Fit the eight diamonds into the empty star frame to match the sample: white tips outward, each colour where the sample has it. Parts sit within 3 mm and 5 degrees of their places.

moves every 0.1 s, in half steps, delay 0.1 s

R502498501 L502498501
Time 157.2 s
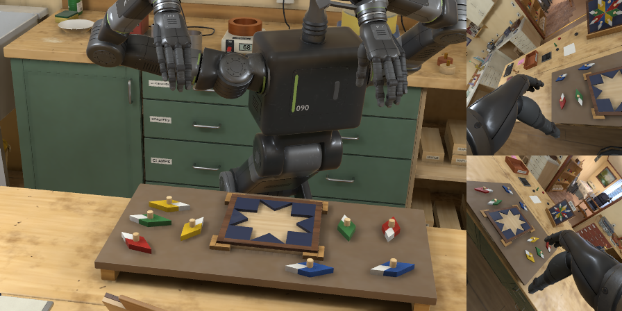C525 R475639642500600500526500403096t515488623i521606624m504606625r487607622l472604602e427641708 L576636614500600500474500597096t515512623i521394624m504394625r487393622l472396602e633614679

hold
Li501500500r500511501l500502501
Li502500500m501500500r500542494l502524507
Lm502500500r502564467l506554496
Li502500500r503553447l507562468
Lr502525452l504540454
Lr501504475l502513464
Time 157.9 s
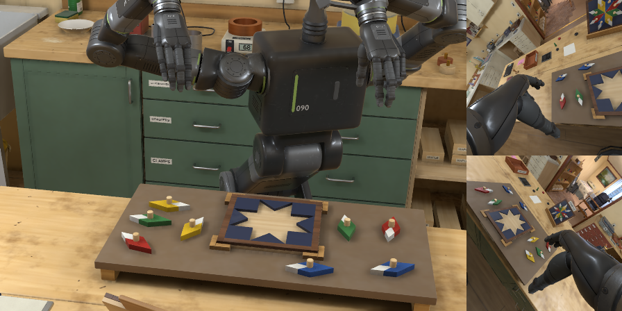C525 R475639642500600500526500403096t515488623i521606624m504606625r487607622l472604602e427641708 L576636614500600500474500597096t515512623i523395624m506394625r490460582l478458588e633614679

hold
Lr500500498
Lr500500498l501500498
Ri501500500r500489501l500498501
Ri502500500m501500500r500458494l502476507 Ll500500498
Rm502500500r502436467l506446496 Ll500500498
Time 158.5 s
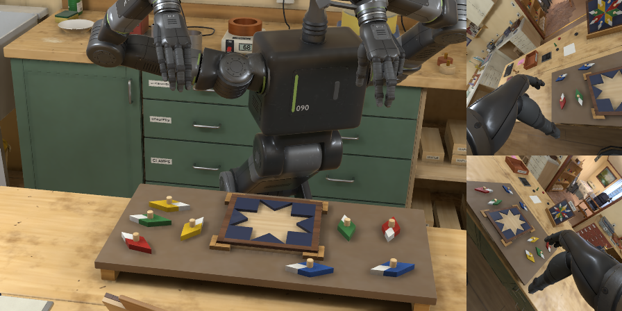C525 R475639642500600500526500403096t515488623i521606624m504606625r487605622l472604602e427641708 L576636614500600500474500597096t515512623i524395624m506394625r490460566l479461562e633614679

Rm502500500r503447447l507438468
Ri501500500r502475452l504460454
Ll500500499
Rl501500485
Rr500500498l501500497
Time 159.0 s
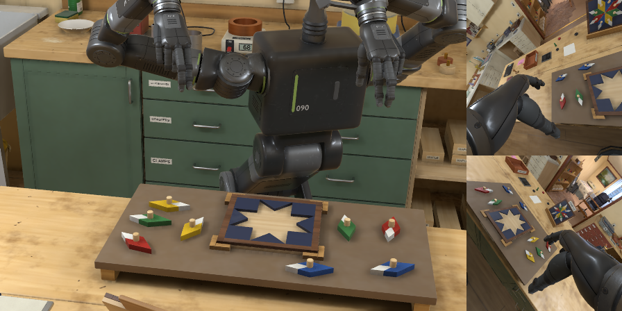C525 R475639642500600500526500403096t515488623i524605624m506606625r490540569l478539566e427641708 L576636614500600500474500597096t515512623i524395624m506394625r490460566l479461560e633614679

Rl501500498 B501500496
B503499485
Rr500500499l500500498 B506499469
Rl500500498 B510498454
B512497443
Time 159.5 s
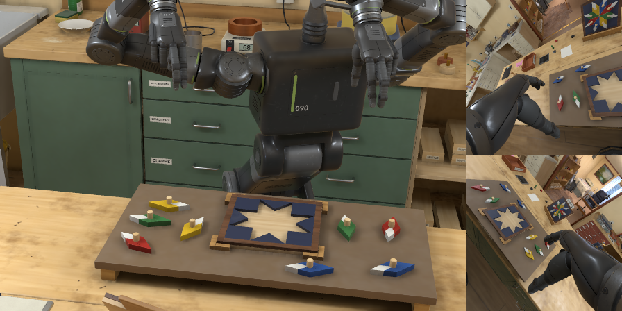C525 R471639645500600500522500402096t515488623i524605624m506606625r490540566l479539562e425641712 L571636613500600500478500598096t515512623i524395624m506394625r490460566l478461560e630614674

B514496435
B515496429
B515496427
B514496431
B513497437
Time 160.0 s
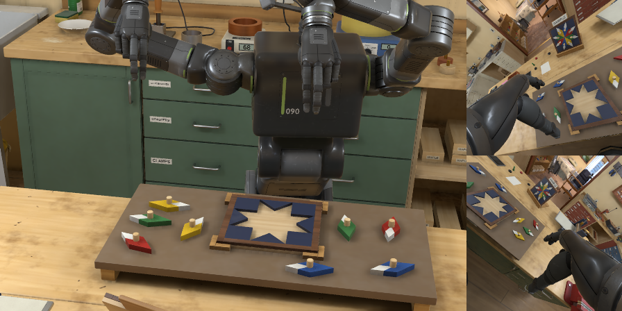C525 R450639660500600500498500400096t515488623i524605624m506606625r490540566l478539560e422641737 L539636605500600500502500600096t515512623i524395624m506394625r490460566l478461560e612614651

B511498446
B508498458
B506498472
B503499488
hold
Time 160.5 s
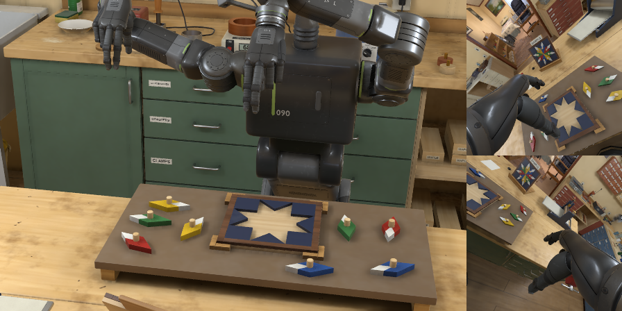C525 R438639675500600500479500402096t515488623i524605624m506606625r490540566l478539560e424641756 L515636605500600500521500598096t515512623i524395624m506394625r490460566l478461560e595614637

hold
hold
hold
hold
Rt500502501i500495501m500498500 L507498496t500498501i500505501m500502500
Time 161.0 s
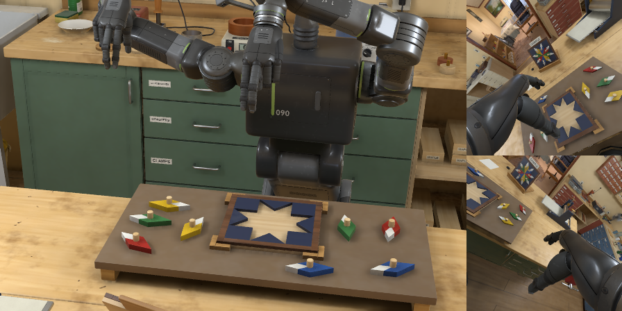C525 R438639676500600500479500402096t515488623i524605624m506606625r490540566l478539560e424641756 L515636605500600500521500598096t515512623i524395624m506394625r490460566l478461560e595614636

Rt500507501i500489501m500492500 L518498489500502500500t500493501i500511501m500508500
Rt500511501i500486501m500488500 L541498474500504500500t500489501i500514501m500512500
Rt500512501i500488500m500488500 L565498457500508500500t500488501i500512500m500512500
Rt500513500i500489500m500488500 L589498440500510500500t500487500i500511500m500512500
Rt500512500i500489500m500488500 L605500429500512500500t500488500i500511500m500512500e585524485
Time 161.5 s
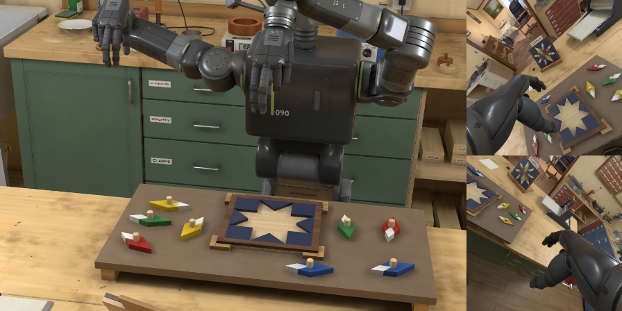C525 R437639676500600500479500402080t515498624i524591626m506595625r490540566l478539560e424641756 L522635600500600500524500597080t515502624i524409626m506405625r490460566l478461560e601616634

Rt500512500i500489500m500488500 L612498423500512500500t500488500i500511500m500512500e587526490
Rt500512500i500489500m500488500 L612498423500512500500t500488500i500511500m500512500e579528494
Rt500511500i500488500m500488500 L612500423500514500500t500489500i500512500m500512500e569530495
Rt500510500i500489500m500488500 L612498423500514500500t500490500i500511500m500512500e562530499
Rt500509500i500494500m500493500 L615498420500514500500t500491500i500506500m500507500e552528500
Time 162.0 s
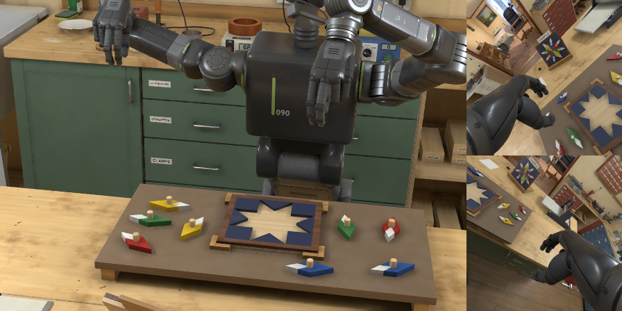C525 R438639676500600500479500402044t515516624i524574626m506577625r490540566l478539560e424641756 L549636580500600500535500594044t515484624i524426626m506423625r490460566l478461560e622623631

Rt500508500i500496500m500495500 L615498422500512500500t500492500i500504500m500505500e542524501
Rt500503500m500496500 L606502427498512501500t500497500m500503500e531520500
Rm500499500 L598516433498512501500m500501500e529522500
Rt500503499i500498499m500497499r500501499l501500498 L577574447498510501500t500497499i500502499m500503499r500499499l501500498
Rt500502500i500500499m500499500r500501500l501500499 L554638464t500498500i500500499m500501500r500499500l501500500
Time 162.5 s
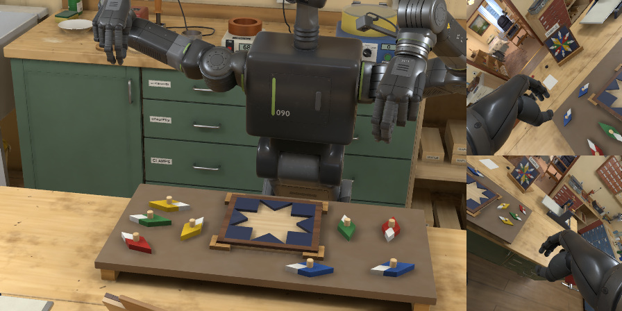C525 R438639676500600500479500402027t515525625i524567626m506568625r490540566l478539560e424641756 L576637561500600500545500589027t515475625i524433626m506432625r490460566l478461560e632630631

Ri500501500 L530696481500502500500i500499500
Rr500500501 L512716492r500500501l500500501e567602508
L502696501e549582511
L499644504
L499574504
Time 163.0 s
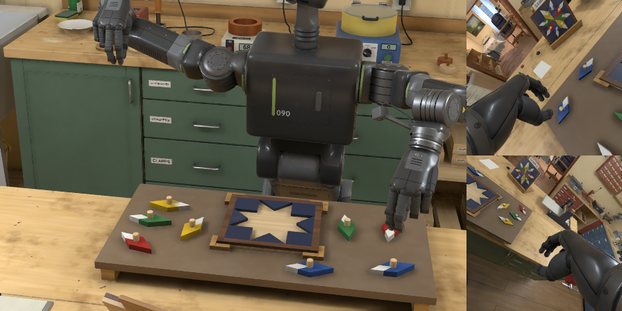C525 R438639675500600500479500402025t515527625i524567625m506567625r490540566l479539559e424641756 L584683556500600500548500588025t515473625i524433625m506433625r490460566l479461560e648653632

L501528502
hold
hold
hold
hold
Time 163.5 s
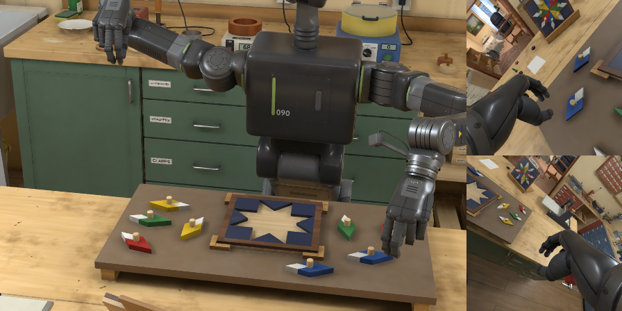C525 R438639676500600500479500402025t515527625i524567625m506567625r490540566l479539559e424641756 L584693556500600500548500588025t515473625i524433625m506433625r490460566l479461560e650657632

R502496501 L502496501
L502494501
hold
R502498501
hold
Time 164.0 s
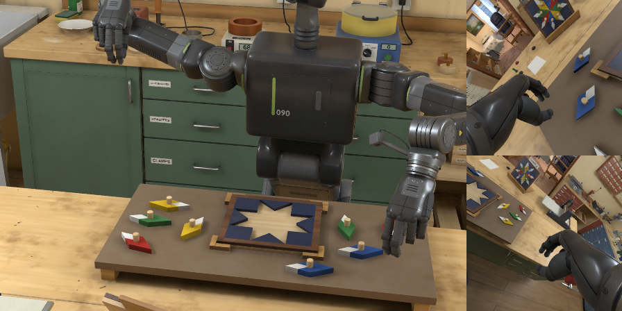C525 R438639676500600500479500402025t515527625i524567625m506567625r490540566l479539559e424641756 L584692556500600500548500588025t515473625i524433625m506433625r490460566l479461560e650657633

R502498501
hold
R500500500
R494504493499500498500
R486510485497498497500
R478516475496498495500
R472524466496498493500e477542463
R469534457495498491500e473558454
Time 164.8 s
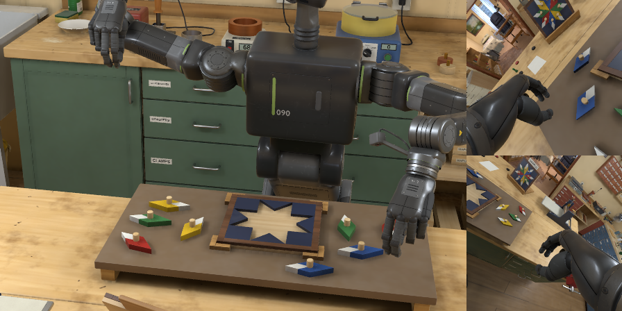C525 R435641673503600499480499402025t515527625i524567625m506567625r490540566l479539559e422644754 L584692556500600500548500588025t515473625i524433625m506433625r490460566l479461560e650657633

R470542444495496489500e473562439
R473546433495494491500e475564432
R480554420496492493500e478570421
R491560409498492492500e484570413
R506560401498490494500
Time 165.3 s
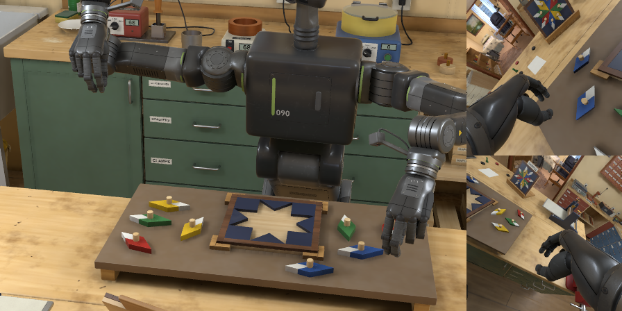C525 R428653657511599495484497401025t515527625i524567625m506567625r490540566l479539559e416660738 L584692556500600500548500588025t515473625i524433625m506433625r490460566l479461560e650657633

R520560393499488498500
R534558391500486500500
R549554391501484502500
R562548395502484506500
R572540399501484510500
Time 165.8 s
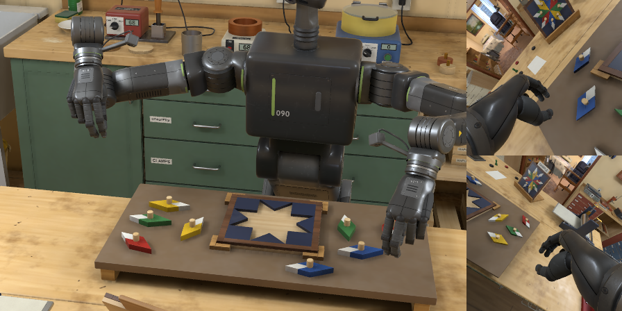C525 R433669630515599498495498400025t515527625i524567625m506567625r490540566l479539559e417675711 L584692556500600500548500588025t515473625i524433625m506433625r490460566l479461560e650657633

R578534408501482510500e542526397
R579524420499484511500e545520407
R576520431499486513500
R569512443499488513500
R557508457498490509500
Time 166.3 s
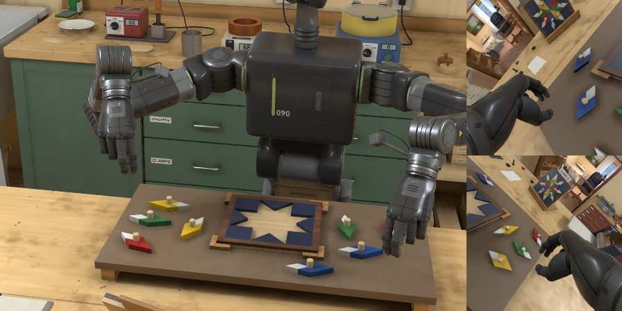C525 R452678606506600501510500401025t515527625i524567625m506567625r490540566l479539559e427680686 L584692556500600500548500588025t515473625i524433625m506433625r490460566l479461560e650657633

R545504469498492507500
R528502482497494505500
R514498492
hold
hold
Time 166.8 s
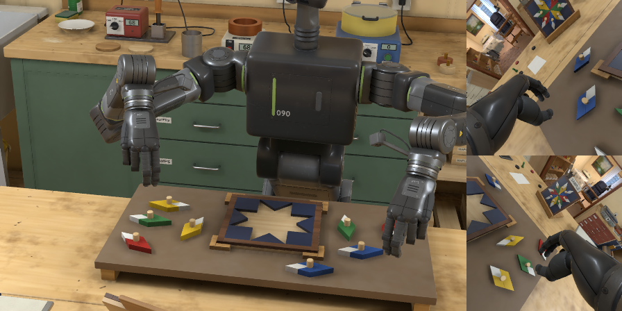C525 R462679598500600500517500401025t515527625i524567625m506567625r490540566l479539559e432680677 L584692556500600500548500588025t515473625i524433625m506433625r490460566l479461560e650657633

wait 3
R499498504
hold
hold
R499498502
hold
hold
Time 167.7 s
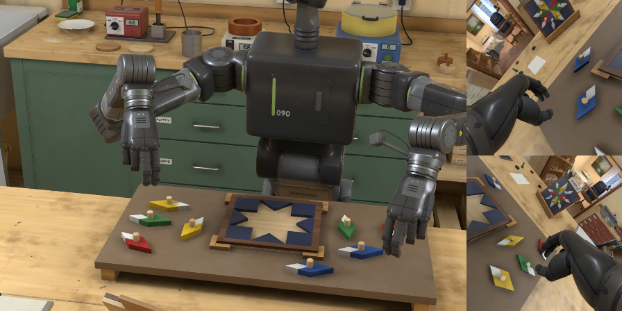C525 R461679599500600500517500401025t515527625i524567625m506567625r490540566l479539559e432680677 L584692556500600500548500588025t515473625i524433625m506433625r490460566l479461560e650657633

L501492502
L497484505
L489476513
L478472527500502500500
L460474549499504498500
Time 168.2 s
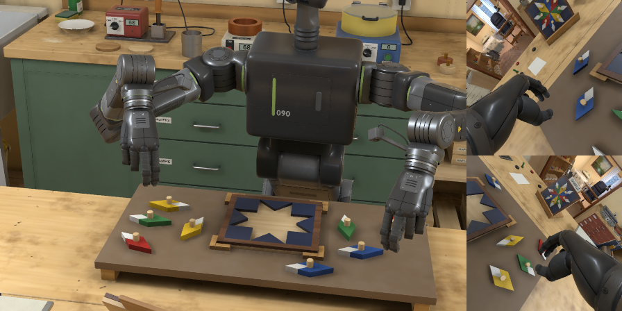C525 R461679599500600500517500401025t515527625i524567625m506567625r490540566l479539559e432680677 L582689558500600500548500588025t515473625i524433625m506433625r490460566l479461560e650655633

L445482563499504498500
L447496563500504500500
R501498502 L458510549
L477522529e498500499
L491526513
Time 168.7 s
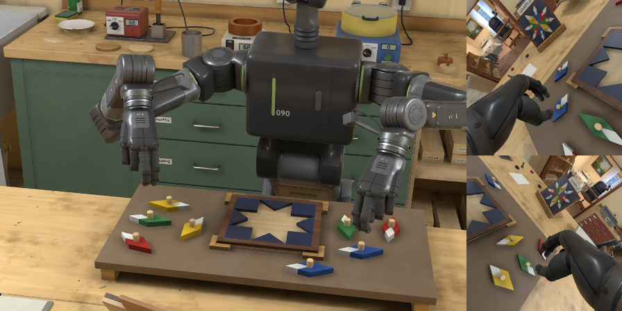C525 R461679599500600500517500401025t515527625i524567625m506567625r490540566l479539559e432680677 L571688570500600499550500586025t515473625i524433625m506433625r490460566l479461560e649655632

L499520504
L501516504
hold
hold
hold
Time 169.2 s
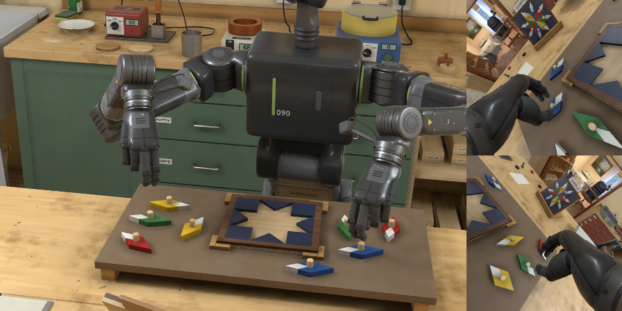C525 R461679599500600500517500401025t515527625i524567625m506567625r490540566l479539559e432680677 L570693571500600500550500586025t515473625i524433625m506433625r490460566l479461560e650656633

hold
R501524502 L500506500
R501548504 L500514500t500497500i500503500m500503500
R499564504 L501524502t500494500i500505500m500505500
R499556502 L501526502i500505500
R501538502 L501526502t500495500i500506500m501505500
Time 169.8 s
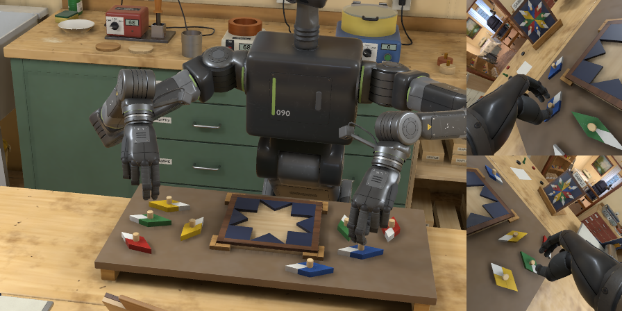C525 R461689599500600500516500401025t515527625i524567625m506567625r490540566l479539559e431684681 L570696571500600500550500586018t515470625i524436626m506436625r490460566l479461560e650657633

L501518502t500495500i500506500m501505500
L501510502t500495500i500506500m500505500
Lt500495500i500506500m500505500
Lt499500500i500506500m500506500
Lt500496499i499502499m500502499
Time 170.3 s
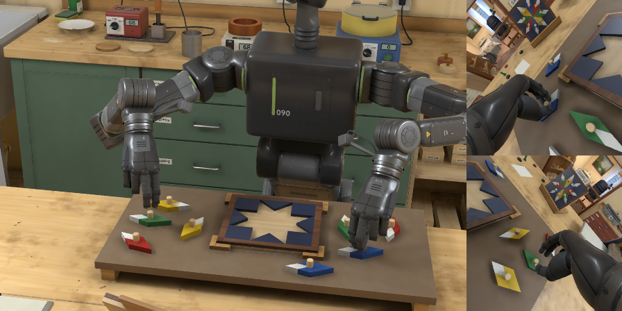C525 R461692599500600500517500401025t515527625i524567625m506567625r490540566l479539559e431687682 L570700571500600500550500587006t515464625i524443626m506442626r490460566l479461560e650659633

Lt500495498r500500498l500499498
Lr500500497
Ll501500497
L501496502t500496499i500502499r500500497l501500498
L501486502
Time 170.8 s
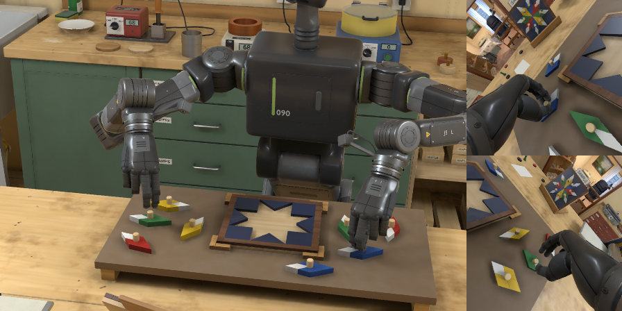C525 R461692599500600500517500401025t515527625i524567625m506567625r490540566l479539559e431687682 L570700571500600500550500586006t515464624i524443626m506442625r490460563l479461557e650659633

L501472502
L501454502
L497446505
L484450509500492500500
L468464511500480500500
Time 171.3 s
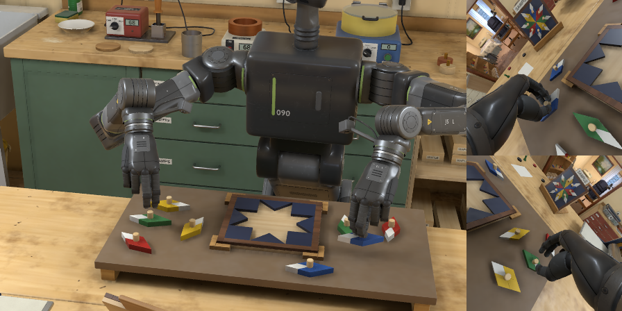C525 R461692599500600500517500401025t515527625i524567625m506567625r490540566l479539559e431687682 L570691571500600500550500587006t515464624i524443625m506442625r490460562l479460556e650656632

R499498502 L439478519499466498500e442468472
L416490526499454498500
L397496533500444500500
L391498534500440500500
L391498534500438500500e357474471
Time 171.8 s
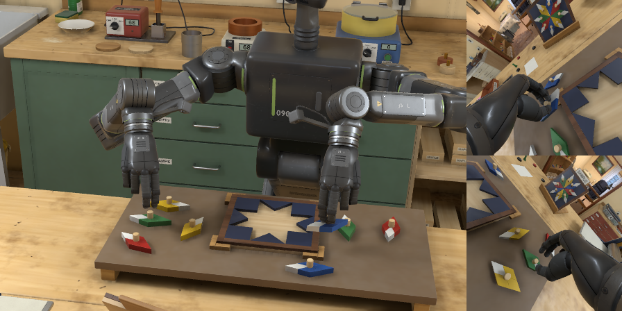C525 R461692599500600500517500401025t515527625i524567625m506567625r490540566l479539559e431687682 L548688578500600500510500600006t515464624i524443625m506442625r490460562l479460556e626648623

L393498534498438501500e350476484
L397498533498442501500e349484496
L407500530500446500500e359494508
L430506524500458500500
L455514517500472500500
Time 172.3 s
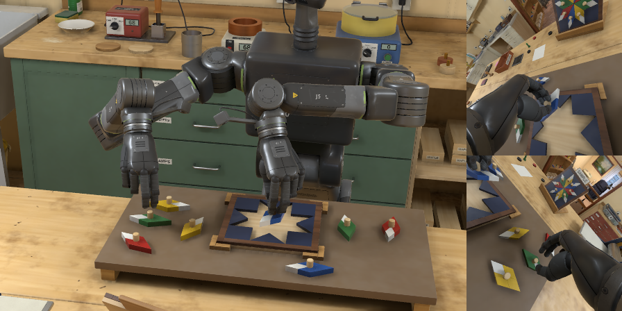C525 R461692599500600500517500401025t515527625i524567625m506567625r490540566l479539559e431687682 L524688585500600500464500593006t515464624i524443625m506442625r490460562l479460556e596645622

L480520510498486501500
L495522504
L501518502
L502514501
L501506502
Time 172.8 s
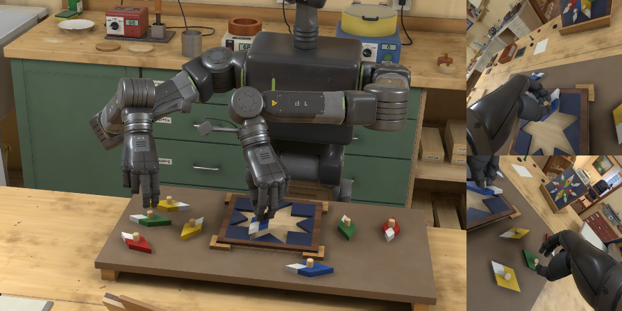C525 R461692599500600500517500401025t515527625i524567625m506567625r490540566l479539559e431687682 L519693586500600499456501590006t515464624i524443625m506442625r490460562l479460556e586647623

hold
L502498501
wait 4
R504496501 L503498503
hold
hold
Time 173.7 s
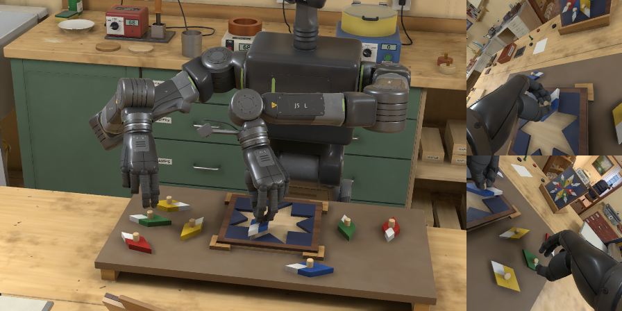C525 R461692599500600500517500401025t515527625i524567625m506567625r490540566l479539559e431687682 L519694586500600499456501590006t515464624i524443625m506442625r490460562l479460556e587648623

hold
R502506501 L504500501
R504514501t500503500i500497500m500497500 L504504501t501496499m500502499r500499499l500500499
R502524501501500502500t500506500i500495500m500495500 L506506507
R502528501i500495500m500495500 L507504510
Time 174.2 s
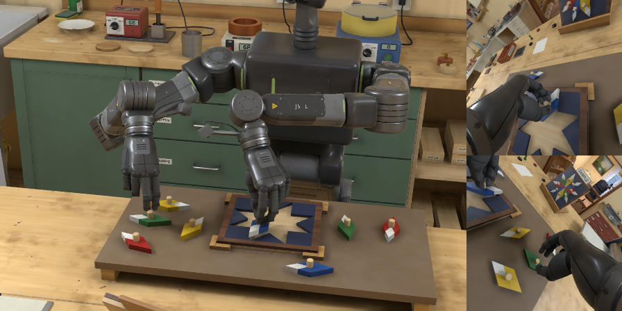C525 R462694599500600500517500401022t515528625i524566626m506565625r490540566l479539559e431688683 L520695586500600500456501590006t515464624i524443625m506442625r490459562l479460556e587649623

R503524503t500505500i500494500m500495500 L510502514
R503516503t500505500i500494500m500495500 L510500512
R502508501t500505500i500494500m500495500 L507504509502500499500
R502504501t500505500i500494500m500495500 L503506503
Rt499500500 L499508498
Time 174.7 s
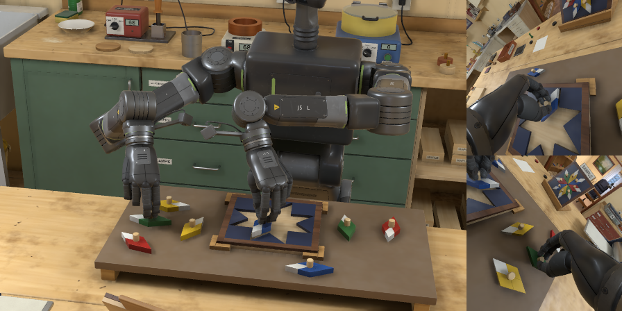C525 R461700599500600500517500401007t515535625i524558626m506558626r490540566l479539559e431691684 L521696588500600500456500590006t516464625i524443625m506443625r490459561l479460555e589649622

Rt500504498i499498499m500499499r500500499 L498508494
Rr500500497l500501498 L498506494
Rt500505498l500500498 L499500496
R502496501r500500497l500500498
L502496499
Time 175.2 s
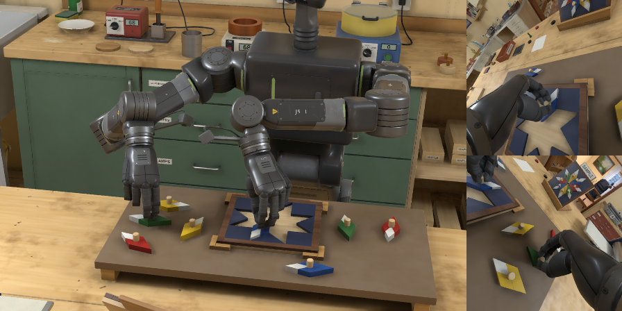C525 R461700599500600500517500401006t515536624i523557626m506557625r490540563l479539557e431691685 L520698587501600500456500590006t516464625i524443625m506443625r490459561l479460555e587651622

hold
Rm500498499r500501499l500501499 L502498501
hold
Lt500498500i500501500m500501500
L503496503t500501500i500501500m500501500
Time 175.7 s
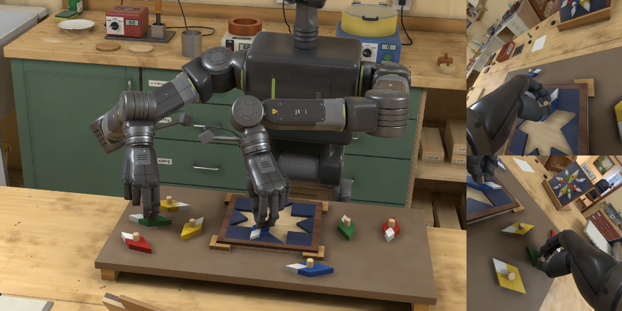C525 R461700599500600500517500401006t515536624i523557626m506557625r490541562l478540556e431691684 L520698587501600500456500590006t516464625i524443625m506443625r490459561l479460555e587651622

R502490501 Li500499500m500499500
R502478501 L502494501t500502500i500498500m500498500
R502464501 L502490501t500502500i500497500m500497500
R504450501 L502480501t500503500i500497500m500497500
R513448503500502500500 L502470501t500504500i500496500m500496500r500500501l500500501e499480504
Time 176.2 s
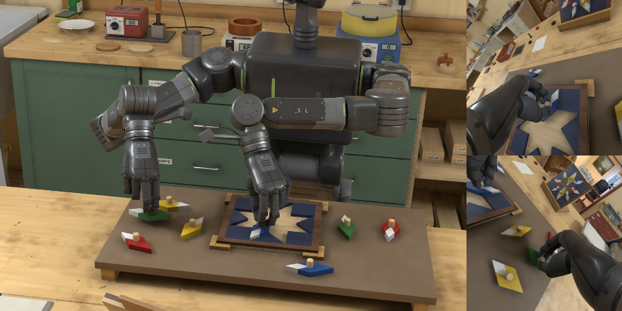C525 R461695599500600500517500401006t515536624i523557626m506557625r490541562l478540556e431689683 L520697587501600500456500590011t515466625i524441626m507440626r490459561l479460555e587650623

R528456505500506500500 L504460501t500506500i500493500m500493500r500500502l500500502
R552472508500510500500 L509458495r500501503l500501502
R580484511500516500500 L516464483r500501503l500501502
R603494511500522500500 L529476463i499498500m500499500r500500502l500500502
R613498512500524500500 L544488440r500500502
